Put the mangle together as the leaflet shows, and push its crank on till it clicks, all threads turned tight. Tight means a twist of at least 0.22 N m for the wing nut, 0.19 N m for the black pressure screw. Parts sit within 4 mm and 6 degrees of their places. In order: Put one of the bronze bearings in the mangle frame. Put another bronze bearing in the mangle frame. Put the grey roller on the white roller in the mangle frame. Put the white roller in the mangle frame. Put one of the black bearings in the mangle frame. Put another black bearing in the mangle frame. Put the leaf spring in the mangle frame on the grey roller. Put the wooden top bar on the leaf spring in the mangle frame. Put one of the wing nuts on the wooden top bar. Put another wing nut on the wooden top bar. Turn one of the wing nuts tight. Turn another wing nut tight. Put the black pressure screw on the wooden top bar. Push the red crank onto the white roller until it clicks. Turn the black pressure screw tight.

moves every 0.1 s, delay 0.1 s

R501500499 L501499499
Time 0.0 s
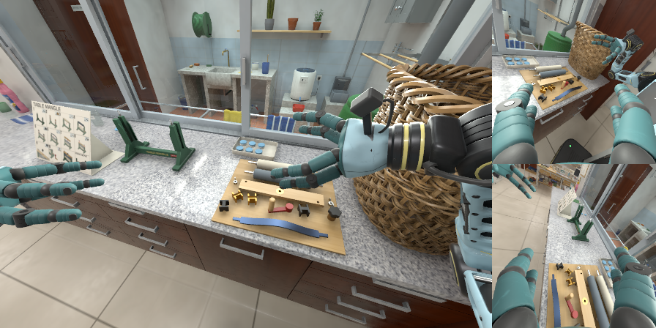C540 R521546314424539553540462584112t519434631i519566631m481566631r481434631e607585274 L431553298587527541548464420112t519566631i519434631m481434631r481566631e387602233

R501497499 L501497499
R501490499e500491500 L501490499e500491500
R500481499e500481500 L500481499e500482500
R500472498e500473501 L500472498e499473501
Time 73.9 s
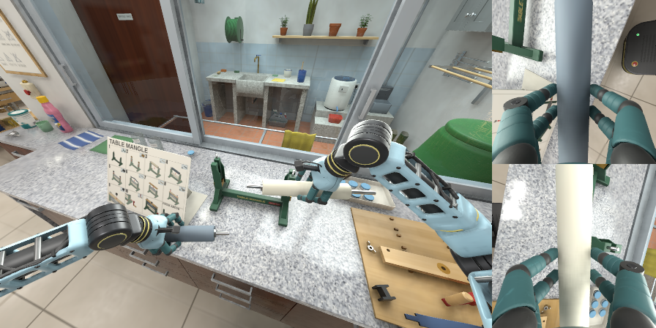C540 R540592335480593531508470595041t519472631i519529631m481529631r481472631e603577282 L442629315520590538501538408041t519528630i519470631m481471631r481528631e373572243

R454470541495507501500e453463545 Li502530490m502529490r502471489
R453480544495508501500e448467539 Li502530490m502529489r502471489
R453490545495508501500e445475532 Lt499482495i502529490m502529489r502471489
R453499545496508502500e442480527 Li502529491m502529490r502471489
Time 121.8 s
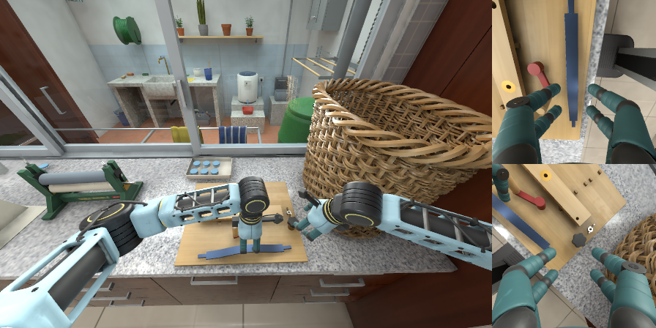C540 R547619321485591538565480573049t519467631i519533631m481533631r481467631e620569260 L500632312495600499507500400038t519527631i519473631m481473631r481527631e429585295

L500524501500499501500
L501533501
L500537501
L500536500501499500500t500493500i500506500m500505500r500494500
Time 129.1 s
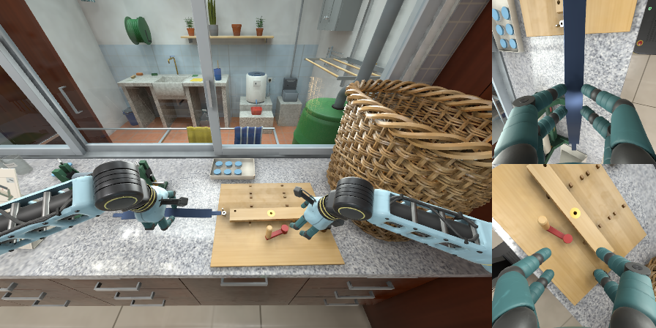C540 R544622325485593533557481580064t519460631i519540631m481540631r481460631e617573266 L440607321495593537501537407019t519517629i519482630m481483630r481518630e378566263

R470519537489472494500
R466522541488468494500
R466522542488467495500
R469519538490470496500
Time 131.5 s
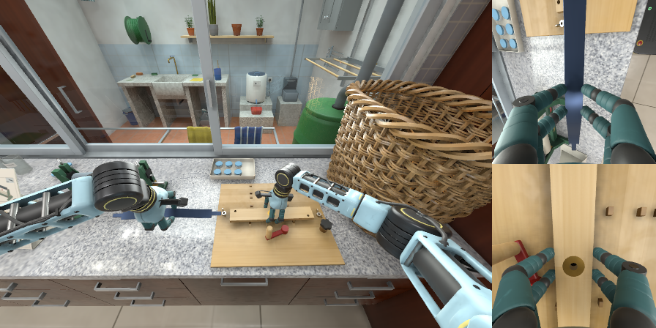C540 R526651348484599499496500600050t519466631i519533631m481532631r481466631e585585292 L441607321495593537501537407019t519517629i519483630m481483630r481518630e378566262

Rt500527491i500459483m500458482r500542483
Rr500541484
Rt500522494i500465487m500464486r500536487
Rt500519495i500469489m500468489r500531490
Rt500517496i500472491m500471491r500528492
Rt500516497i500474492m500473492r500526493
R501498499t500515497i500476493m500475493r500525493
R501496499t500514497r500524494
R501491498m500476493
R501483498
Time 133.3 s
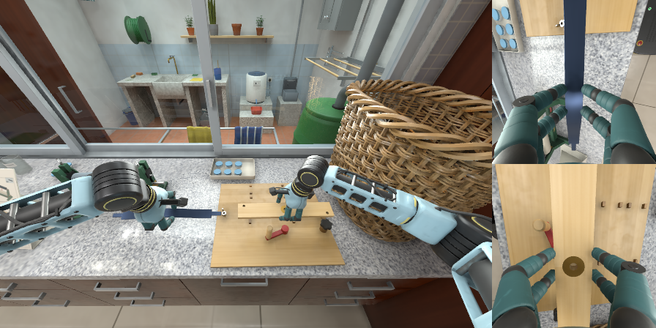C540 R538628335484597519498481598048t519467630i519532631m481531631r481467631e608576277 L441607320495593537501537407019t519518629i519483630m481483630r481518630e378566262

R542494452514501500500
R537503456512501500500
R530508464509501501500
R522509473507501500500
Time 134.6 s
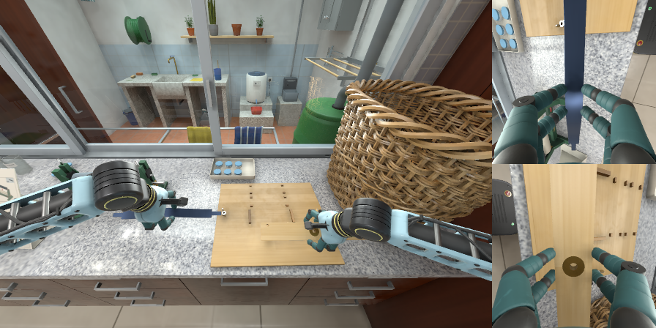C540 R554630317483592536499463593048t519467630i519532631m481531631r481467631e621566250 L440607320494593537501537407019t519518629i519483630m481483630r481518630e375566260

B478537504
B472546505
B468551506
B466554506
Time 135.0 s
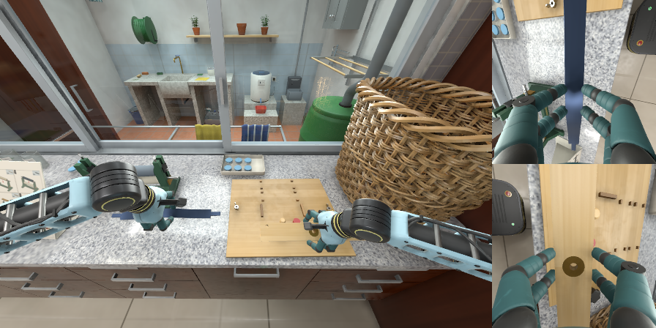C540 R554629317484592537499463593048t519467630i519532631m481531631r481467631e624566252 L440607320495593537501537407019t519518629i519483630m481483630r481518630e377566261

B466555506
B468553506
B471547506
B475541505
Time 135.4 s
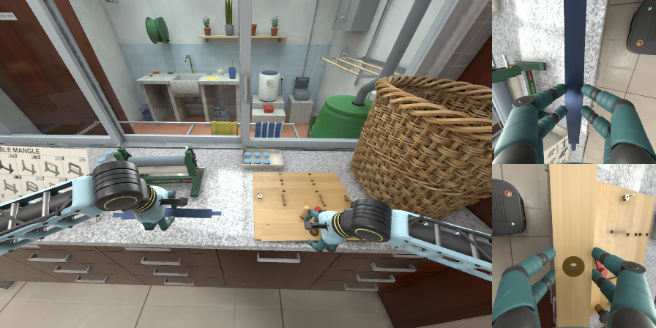C540 R554629318484592537499463593048t519467630i519532631m481531631r481467631e622566251 L441607321495593537501537407019t519518629i519483630m481483630r481518630e376566261

B480532504
B487522503
B494510501
B502506500
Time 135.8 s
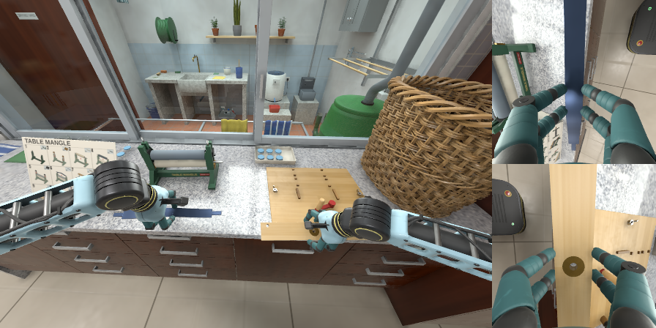C539 R555629318484592537499462593048t519467630i519532631m481531631r481467631e626566253 L441607321495593537501537407019t519518629i519483630m481483630r481518630e380566264

B510510501
B519519502
B527527504
B533535505
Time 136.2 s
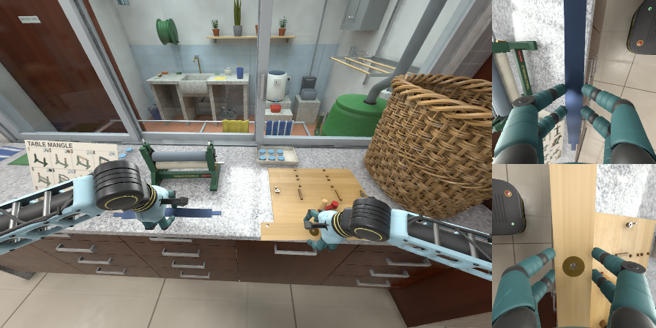C539 R553630318483591537499462593048t519467630i519532631m481531631r481467631e619567256 L440606321494593537501538407019t519518629i519483630m481483630r481518630e373566265

B538542505
B542546505
B545547505
B545548506
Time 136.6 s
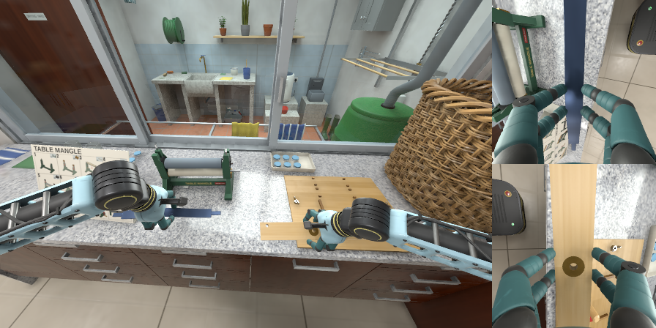C540 R554629318484592537499463593048t519467630i519532631m481531631r481467631e621566255 L441607321495593537501537407019t519518629i519483630m481483630r481518630e376566265

B544547506
B541544505
B536539505
B530533504
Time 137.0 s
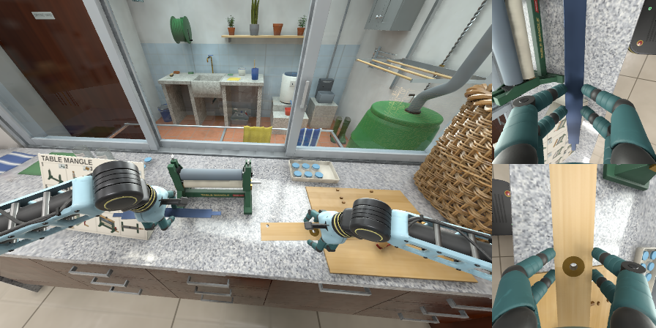C540 R554629317484592537499463593048t519467630i519532631m481531631r481467631e622566253 L441607320495593537501537407019t519518629i519483630m481483630r481518630e376566263

B524525503
B516517502
R504499497501500501500 B508508501
hold
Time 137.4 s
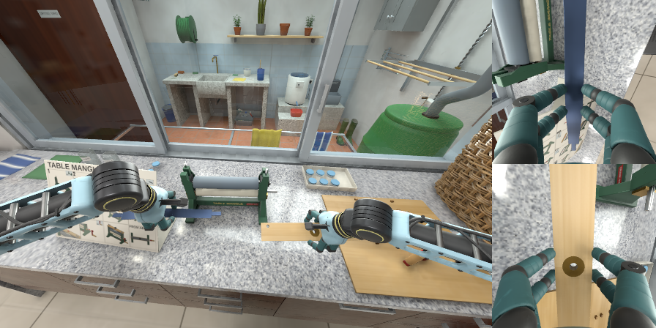C540 R555629317484592537499463593048t519467630i519532631m481531631r481467631e625566250 L441607320495593537501537407019t519518629i519483630m481483630r481518630e379566261

hold
hold
hold
hold
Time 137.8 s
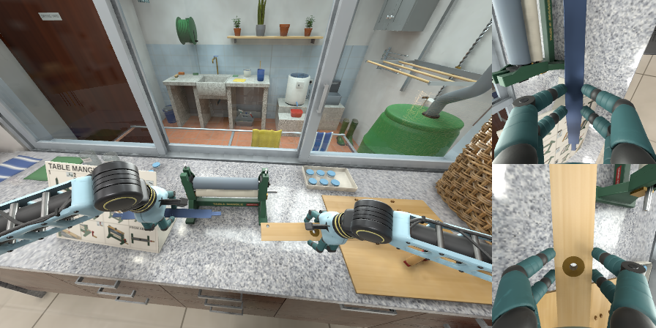C540 R554629317483591537499462592048t519467630i519532631m481531631r481467631e623566252 L440606321495593537501537407019t519518629i519483630m481483630r481518630e377566263

hold
hold
hold
L501492497
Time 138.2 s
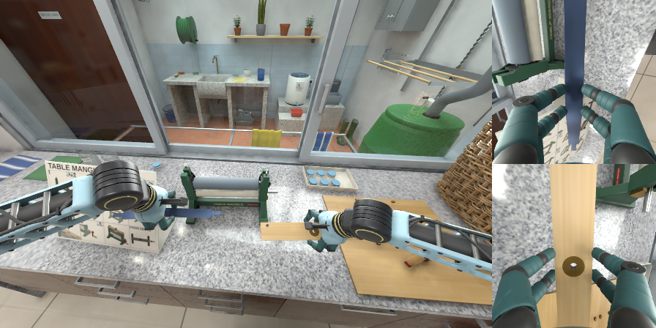C540 R554629317483591537499462593048t519467630i519532631m481531631r481467631e624566251 L441607321495593537501537407019t519518629i519483630m481483630r481518630e378566262

L500486498499500500500
L500474499498500500500t500474488i500544465m500543466r500457467
L499463500497500501500
L500449500496500501500
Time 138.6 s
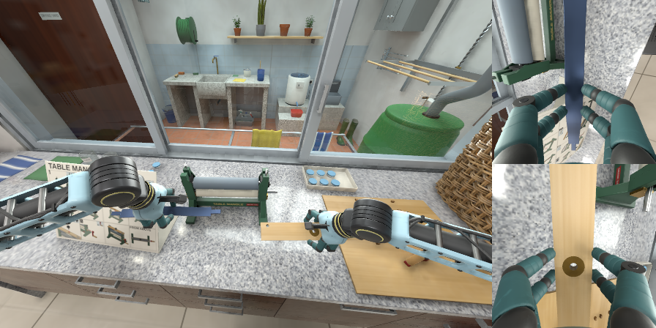C540 R554629317483591537499462593048t519467630i519532631m481531631r481467631e624566251 L441600321495593535501536407019t519518630i519483630m481483629r481518630e379565264

L500438500495501501500
L503433501494501501500i500543466e514476528
L507433505493501501500e518467529
L514440512493501501500e524460532
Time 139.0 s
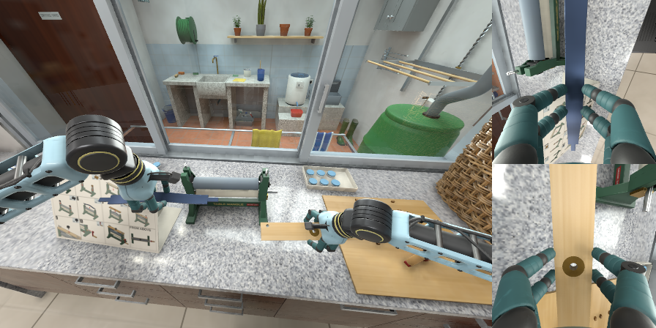C540 R554629317483591537499462593048t519467630i519532631m481531631r481467631e624566252 L441583321495595530500531405019t519518630i519483629m481483629r481518630e382558272

L522450520493501501500e529459533
L532464530493500501500e536459534
L540475539494500501500e543457533
L547486546494500501500e551455531
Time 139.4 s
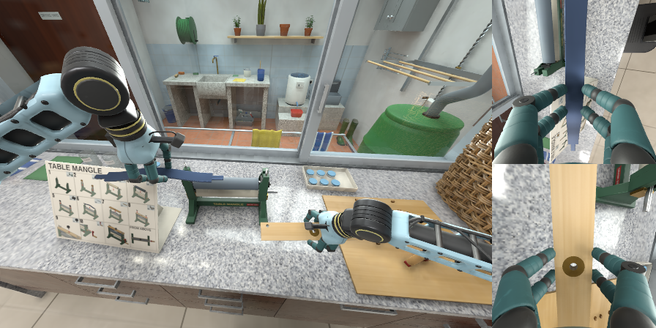C540 R554629317484591537499462593048t519467630i519532631m481531631r481467631e624566252 L450568330494598520499520402019t519518630i519483629m481483629r481518630e394545283

L551492550495501500500e559459530
L553496553495500500500e568471531
L553499553495500500500e575483529
L550506549495500500500
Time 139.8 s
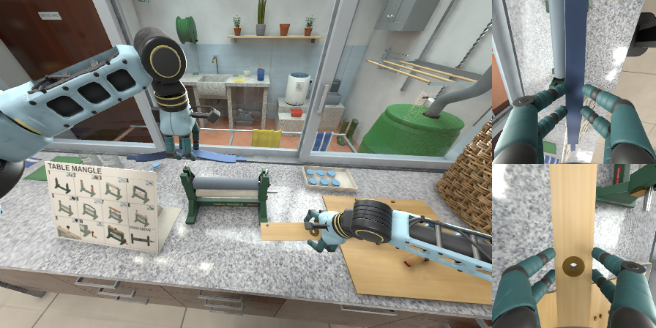C540 R554629317484591537499462593048t519467630i519532631m481531631r481467631e624566251 L465566345494599513499513401019t519518630i519483629m481483629r481518630e414534293

L545514543496501500500
L536524535496501500500i500542467m500542467
L527533526496501500500
L517538516496501500500
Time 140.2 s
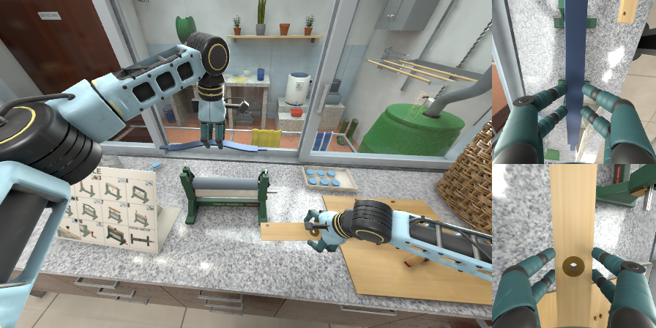C540 R554629317483591537500462593048t519467630i519532631m481531631r481467631e623566251 L479571359493600506498506400019t519518630i519483629m481483629r481518630e436536298

L509539508497501500500
L503534503498501500500
L500526500
L499515498499500500500
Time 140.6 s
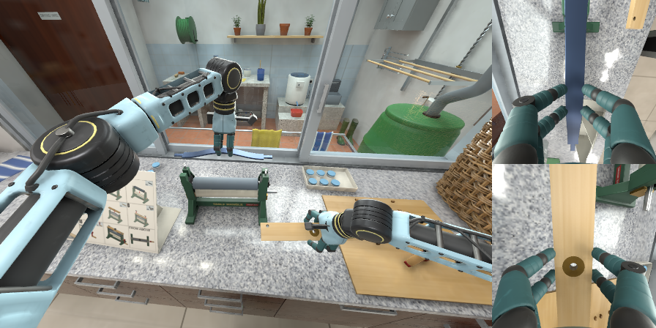C540 R554629317483591537499462593048t519467630i519532631m481531631r481467631e623566251 L482583362493600502497502400019t519518630i519483629m481483629r481518630e441542300

hold
L499501498
hold
hold
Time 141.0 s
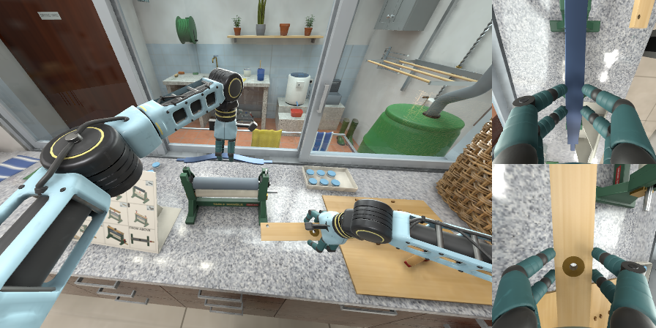C540 R554629317483591537499462593048t519467630i519532631m481531631r481467631e623566251 L482586362493600501498501400019t519518630i519483629m481483629r481518630e441543300

hold
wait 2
L497498497
hold
hold
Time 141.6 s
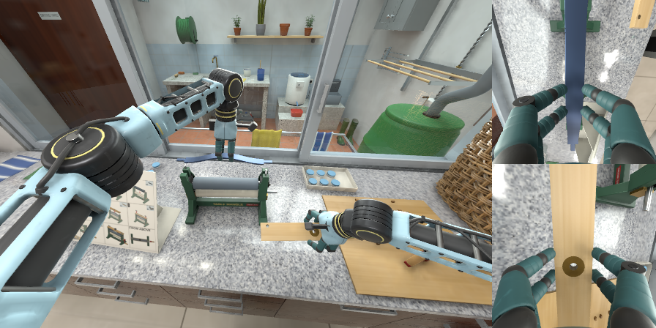C540 R554629317483591537499462593048t519467630i519532631m481531631r481467631e623566251 L482586362493600501498501400019t519518630i519483629m481483629r481518630e441543300

hold
hold
L498502498
L498507498499500500500
L498514498498499501500
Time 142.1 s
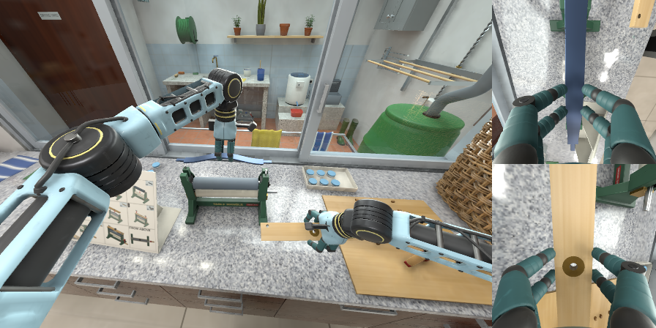C540 R554629317483591537499462593048t519467630i519532631m481531631r481467631e623566251 L482587363493600501498501400019t519518630i519483629m481483629r481518630e441543300

L498520498
L499523498498498501500
L499523498498499500500
L499519498
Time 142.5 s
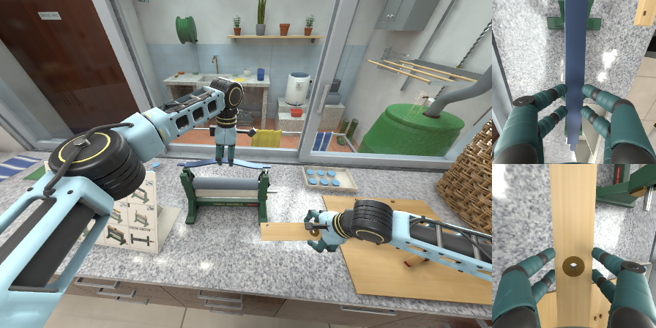C540 R554629317483591537499462593048t519467630i519532631m481531631r481467631e623566251 L482593363492600499499498400019t519518630i519483629m481483629r481518630e442547301

L498514498
L498509498
L498506497
hold
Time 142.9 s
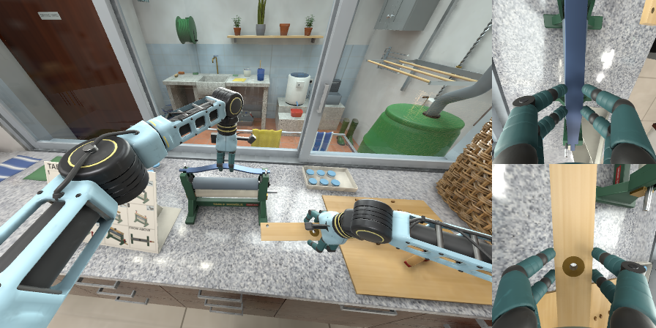C540 R554629317483591537499462593048t519467630i519532631m481531631r481467631e623566251 L482598363492600497499497400019t519518630i519483629m481483629r481518630e441549301

hold
hold
L499498498
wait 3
L499501498
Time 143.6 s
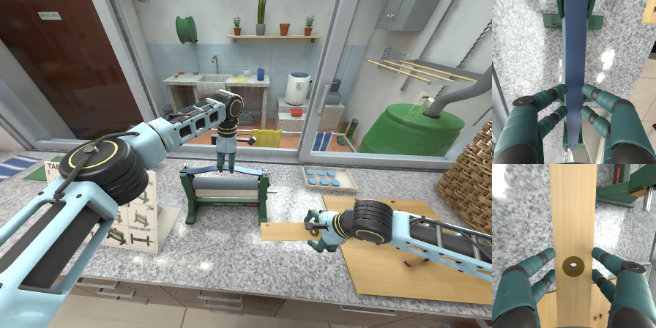C540 R554629317483591537499462593048t519467630i519532631m481531631r481467631e623566251 L482599363492600497499497400019t519518630i519483629m481483629r481518630e441550301

Rt499514498i501475493 L499504498
L498509498e502502500
L498512497t500473487i500542468e501502501
L498514498
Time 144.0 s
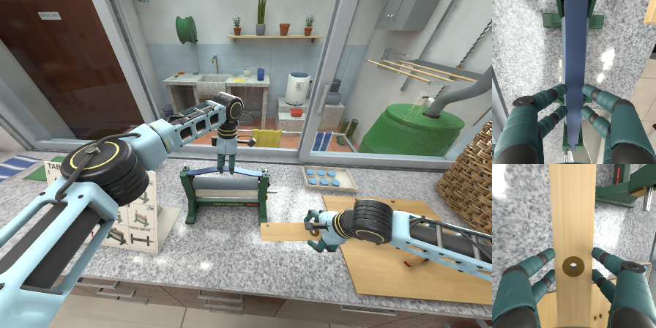C540 R554629317483591537499462593048t518467631i519531631m481531631r481467631e623566251 L482602363492600497499497400019t519518630i519483629m481483629r481518630e441550301

L499513497
L499510498
L499506498
L498502498
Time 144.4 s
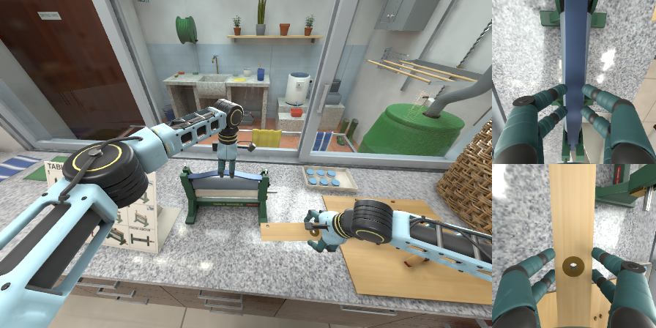C540 R554629317483591537499462593048t518467631i519531631m481531631r481467631e623566251 L482606363492600497499497400019t519518630i519483629m481483629r481518630e441552302

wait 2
L499499498t500479491i500535479m500535478r500464478
Lt500493498i500513495m500513495r500486495
Lt500501500i500499500m500499500r500501500
Lt500503500i500497500m500497500r500503500
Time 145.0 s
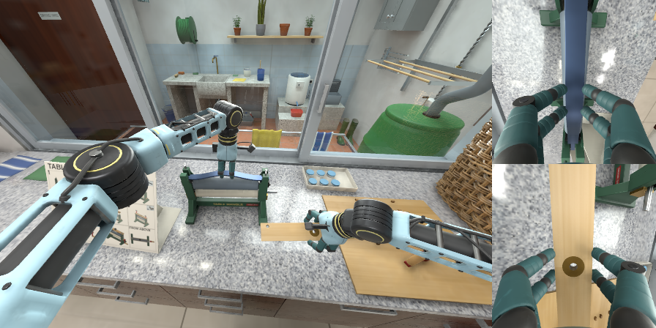C540 R554629317483591537499462593048t518467631i519531631m481531631r481467631e623566251 L482606363492600497499497400020t518519630i519483630m481482629r481519630e441552302

R498497500 L499498498t500505500i500495500m500495500r500505500
R496495501 L498497498t500507500i500492500m500492500r500507500
R492487503499500500500 L497492497t500507501i500492501m500492501r500507501
R487478506497500500500 L495487495501502499500t500504500m500495501
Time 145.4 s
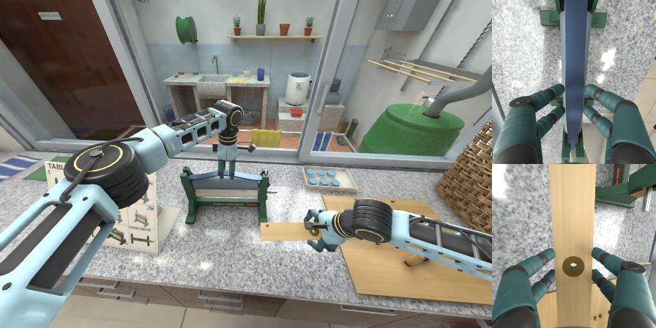C540 R553629318483591537499462593048t518467631i519531631m481531631r481467631e623566252 L482606363492600498499497400033t518525630i519477630m481476630r481524630e440552302

R480465511496500500500 L491479488502505498500t500502500m500497501
R473455515494500500500 L484474481504509497500r500501500
R466445519493500500500 L475471470506515496500
R462440521493501500500 L467472460508520495500t500500501
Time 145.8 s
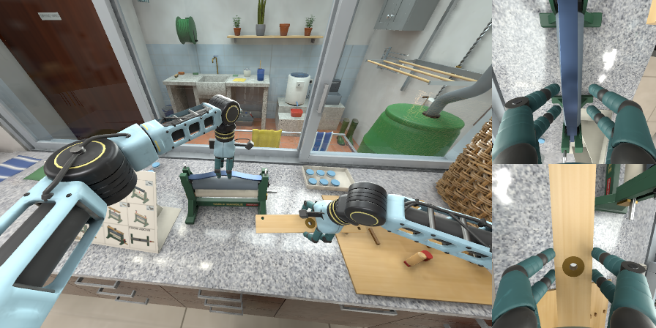C540 R547618321483593532500467594048t518467631i519531631m481531631r481467631e619568263 L479599359494600501493501400040t518528631i519472631m481472631r481528631e428548300

R458440524492501500500 L459479449510524494500
R457446523493501500500 L456486445510525494500e418497462
R468462517495500500500e463502543 L466493456507519496500e442500469
R481479508e472515525
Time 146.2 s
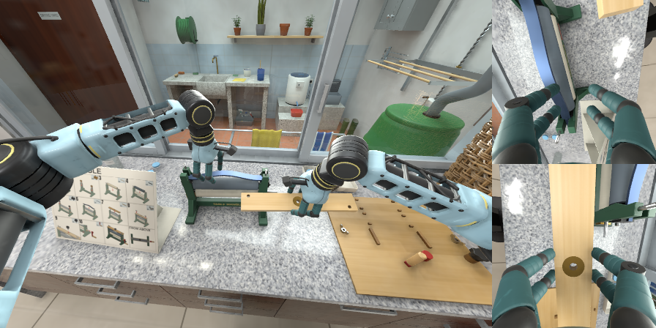C540 R534598330483596524501476597048t518467631i519531631m481531631r481467631e607568281 L466593343503599515466515407040t518528631i519472631m481472631r481528631e403547290

Re478530512
R501498500500500500500e480536506
R496497504499500500500e478529509 L496500492501503500500t500494499i500509500m500509500r500491500
R478490514497500500500e470504522 L480502475506511499500i500510500m500510500r500490500
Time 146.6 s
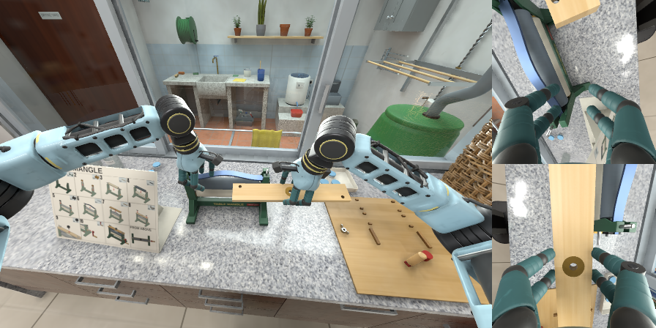C540 R532596331483596522500477597048t518467631i519531631m481531631r481467631e600577285 L465592341504599515463516409040t518528631i519472631m481472631r481528631e400547288

R458485524495501500500e461478534 L465508458511519497500t500494500i500504500m500505500r500495500
R442485532493501499500e449466540 L458517449514525497500t500496500i500504500m500505500r500495500
R434489537493501499500e438467538 L460526450514526498500t500496500i500502500
R433494540493501500500e430473532 L468533458513524499500t500498499i500504499m500504499r500496499
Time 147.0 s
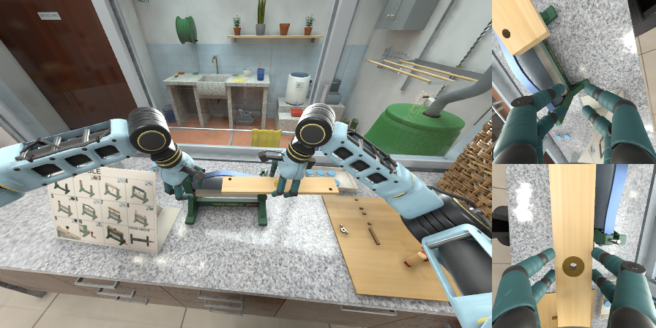C540 R519593339483597516501484599048t518467631i519531631m481531631r481467631e585570296 L455595330511596526446527421026t518521631i519480631m481480631r481520631e383551271

R434496542493501500500 L478535468511520500500t500491497i500514495m500514495r500486495
R436498542494501501500 L487531477509516500500t500499500i500502500m500502500r500497500
R439498539494500501500 L493523485506511500500t500493499i500510497m500510497r500490497
R445498534496500501500 L496513490t500503502i500494503m500493503r500507503
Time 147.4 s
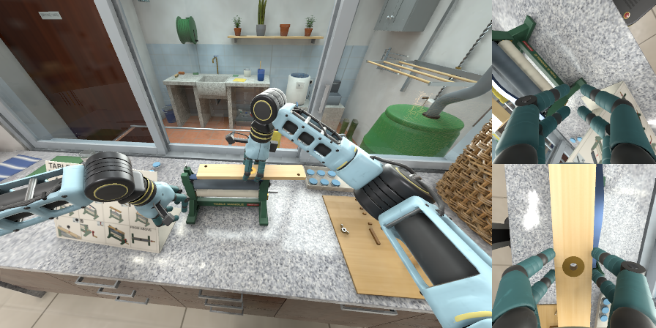C540 R498592353484598506501494600048t518467631i519531631m481531631r481467631e559562303 L448606320518592535430537439013t518516630i519487629m481488629r481512629e375556256

R454498527497500500500 L498506494501503500500t500502501i500495502m500494502r500506502
R466500517498500500500
R480500510500501500500
R492499504
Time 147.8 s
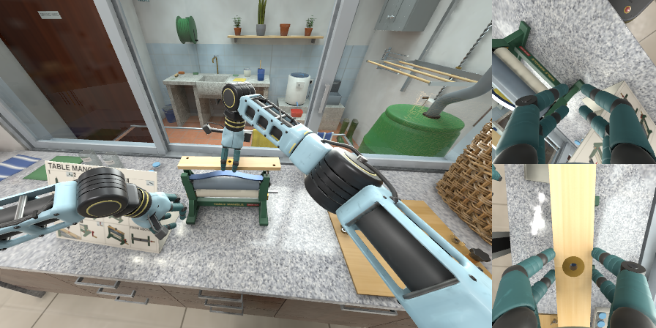C540 R483592361483599499501501600048t518467631i519531631m481531631r481467631e533551298 L447609319519591536428538442018t518518631i519483631m481483631r481517631e375557254

hold
hold
hold
hold
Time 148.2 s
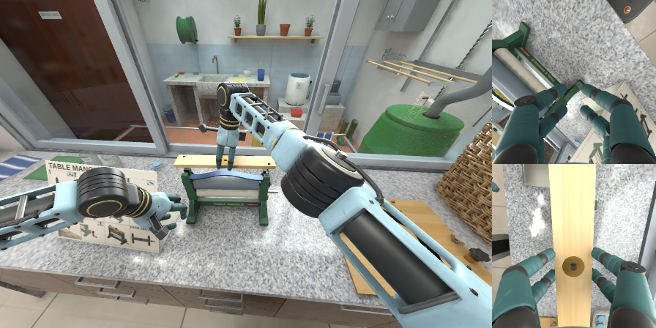C540 R482592363483599500502500600048t518467631i519531631m481531631r481467631e528549296 L447609319519591536428538442019t518518631i519483631m481482631r481517631e375557254

R501498497501500500500
R502498497
hold
hold
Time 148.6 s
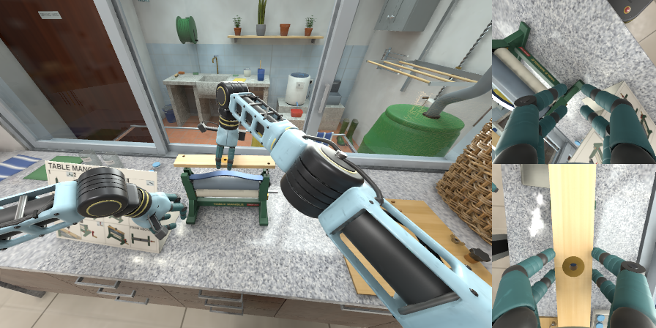C540 R481592363483599501502499600048t518467631i519531631m481531631r481467631e529549296 L447609319519591536428538442019t518518631i519483631m481482631r481518631e375557254

hold
hold
Rt501515498i499476493m499475493r499525494 L502499499
L503499500
Ri499476493m499475493r499525494 L504499500
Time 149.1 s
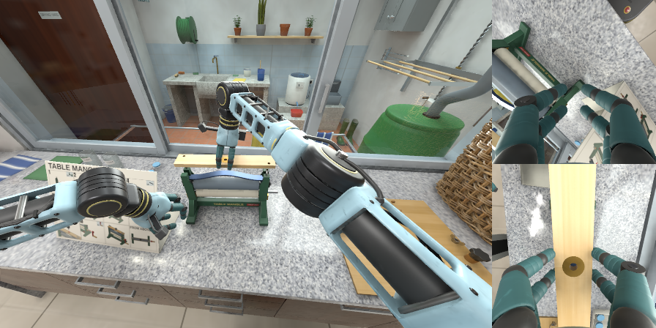C540 R481592363483599501502499600048t519467631i519531631m481531631r481467631e529549296 L447609319519591536428538442019t518518631i519483631m481482631r481518631e375557254

Rt500514497i499476493m499476493r499524494
Ri499477493m499476493r499524494
Ri499477493m499477493r499524494
Ri499477493m499477493r499524494
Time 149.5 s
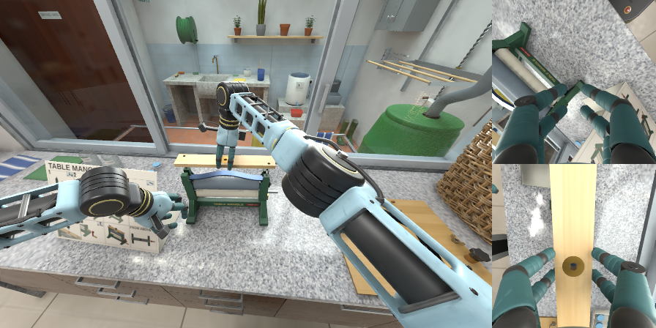C540 R482592363483599501502499600048t519467631i519531631m481531631r481467631e529549296 L448609319519591536428538442019t518518631i519483631m481482631r481518631e375557255

Ri499477494m499477494r499524494
Ri499477493m499476493r499524493
Ri499477493m499476493r499524493
Ri499477493m499476493r499524493
Ri499476493m499476493r499524493
Ri499476493m499476493r499525494
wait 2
R503499496
R505499496 B501502500
R508499494 B502505500
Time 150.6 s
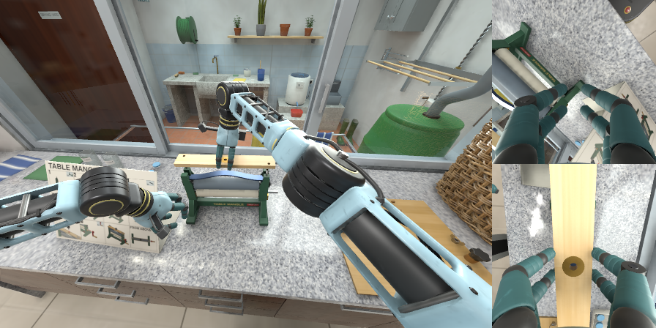C540 R482592363483599501502499600048t519467631i519531631m481531631r481467631e530550297 L448609319519591536428538442019t518518631i519483631m481482631r481518631e375557255

R511499494 B504508500
R513500493 B505511500
R515500492 B505512500
R517499491 B505513500
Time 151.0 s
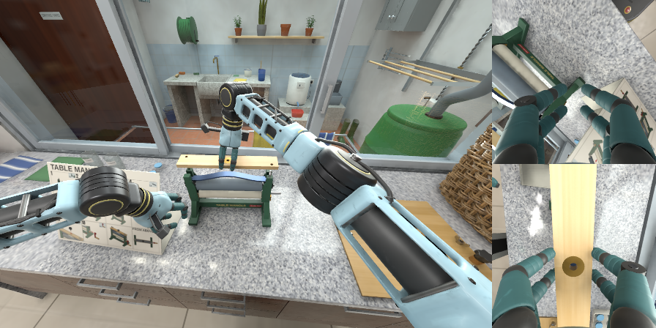C540 R485592361484599502502499600048t519467631i519531631m481531631r481467631e540554301 L447609319519591536428538442019t518518631i519483631m481482631r481518631e375557255

R518499490 B505512501
R518498490 B505511501
R515499492 B504509500
R512499494 B503507500
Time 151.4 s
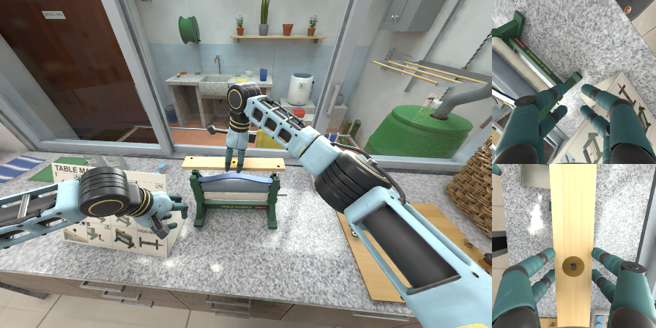C540 R490592359483599502502498600048t519467631i519531631m481531631r481467631e549558303 L448609319519591536428538442019t518518631i519483631m481482631r481518631e375557255

R509499495 B502504500
hold
hold
hold
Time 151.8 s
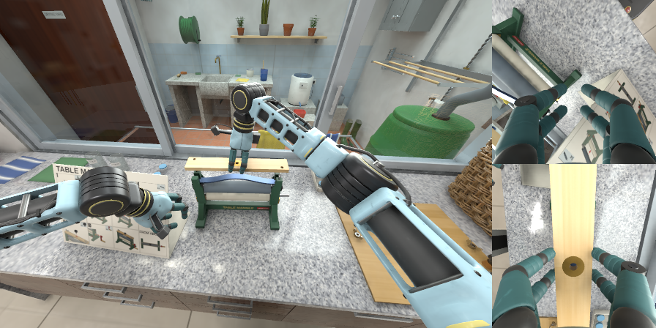C540 R492592358483599501502499600048t519467631i519531631m481531631r481467631e551559303 L448609319519591536428538442019t518518631i519483631m481482631r481518631e375557255

R501499498
hold
hold
hold
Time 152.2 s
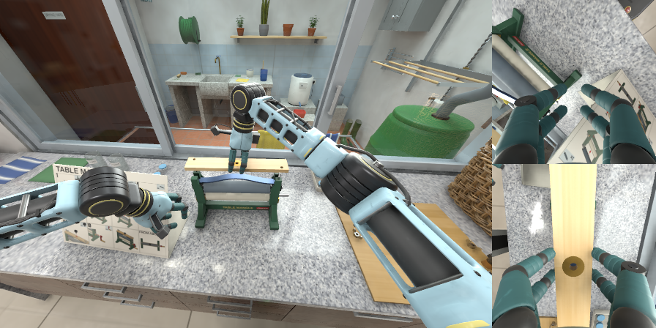C540 R492592358483599501502499600048t519467631i519531631m481531631r481467631e551559303 L447609319519591536428538442019t518518631i519483631m481482631r481518631e375557255

hold
hold
R501502498499500500500
R500505498
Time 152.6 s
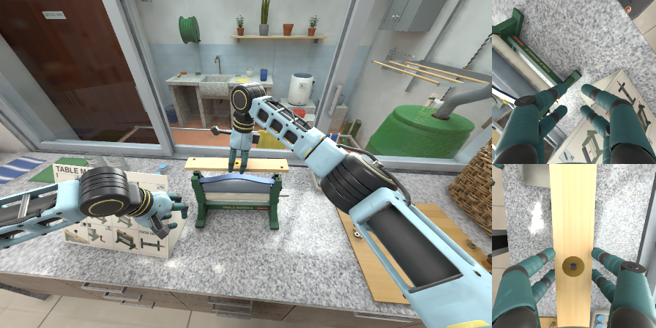C540 R492592358483599501502499600048t519467631i519531631m481531631r481467631e551559303 L447609319519591536428538442019t518518631i519483631m481482631r481518631e375557255

R499508498498500500500
R500510498
R501509498
R502507498
